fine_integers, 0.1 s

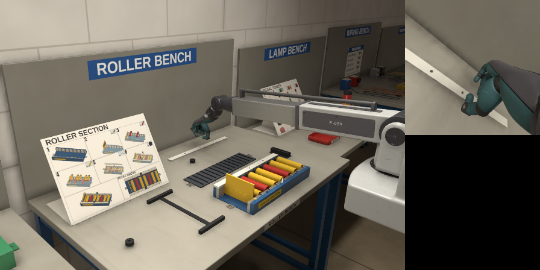R 934 14 56, -1 0 -100, 100 4 -1, 16, tips 18 23 104, 17 72 105, 7 36 87, -9 32 78, -19 32 70. Base. Camera -245 1182 704, 66 -66 -35, -71 -71 1
93387,1427,5634,-21751,-22583,101,1593,1750,2316,10389,1710,7202,10533,661,3617,8699,-913,3174,7808,-1875,3249,7024,0,0,0

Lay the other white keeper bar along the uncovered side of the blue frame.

93643,1277,5242,-21786,-22604,78,1586,1740,2387,10402,1707,7208,10528,659,3622,8712,-870,3137,7691,-1773,3219,7020,-10,-3,0
